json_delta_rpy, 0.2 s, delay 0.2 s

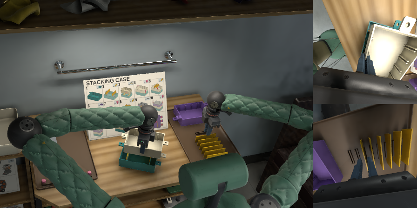R 669 -308 71, 0 0 -100, -100 -3 0, 16. L 554 75 133, 0 1 -100, 90 -43 -1, 3. Camera -627 538 1455, 71 -30 -64, -30 -95 11

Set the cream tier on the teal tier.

{"left": {"position": {"x": 0.1, "y": -0.3, "z": -6.7}, "grip": 0.00}}
